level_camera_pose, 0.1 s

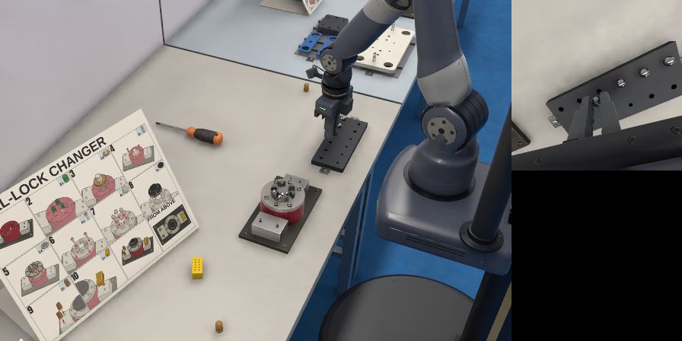R 196 1017 1303, 0 100 0, 57 0 82, 12. Base. Camera 1069, 0 66 75, 100 0 0
R549754576500600500557500582012 B500500500

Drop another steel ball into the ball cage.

R545748567500600500557500582009
